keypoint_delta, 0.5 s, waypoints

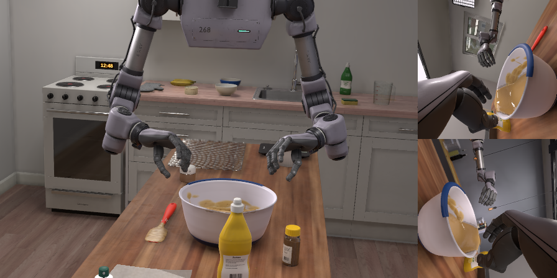R -71 497 1628, 34 71 -62, 92 -40 4, 33, tips 15 22 124, 23 71 125, 5 71 125, -13 71 122, -33 73 109. L 220 497 1641, -28 71 -64, 92 39 3, 34, tips 15 -22 125, 23 -71 125, 5 -71 125, -13 -71 121, -33 -72 109. Base. Camera 693, 1 24 97, 100 -4 0

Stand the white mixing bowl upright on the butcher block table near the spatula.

R499497500496500500504497500t500500500i500500500m500501500r500500500l500500500 L500496500504502500496498500t500500500i500500499m500500500r500500500l500500500
